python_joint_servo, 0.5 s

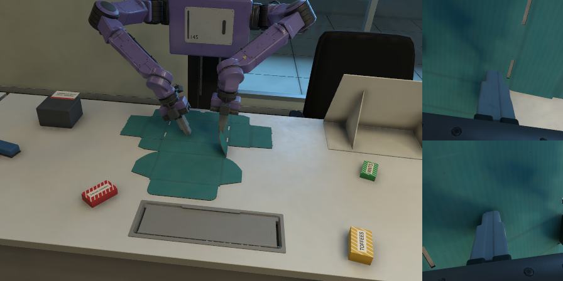R joints 101 29 57 90 -46 -47 57, 531 -34 755, 4 46 -89, 1 89 46, 0. L joints 111 20 52 84 -42 -71 67, 551 89 789, 1 -8 -100, 2 100 -8, 0. Torso joints 633. Base. Camera 1692 118 1483, -84 -5 -55, -8 100 4
right.servo_j([1.770, 0.500, 0.998, 1.579, -0.811, -0.820, 0.994])
right.gripper.move(0.000)
left.servo_j([1.938, 0.355, 0.903, 1.462, -0.729, -1.233, 1.176])
left.gripper.move(0.000)
torso.move(0.633)
base.move(0.000, 0.000, 0.000)

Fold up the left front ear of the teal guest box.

right.servo_j([1.746, 0.483, 0.991, 1.555, -0.817, -0.815, 0.985])
left.servo_j([2.151, 0.619, 0.727, 1.968, -0.934, -1.135, 1.329])
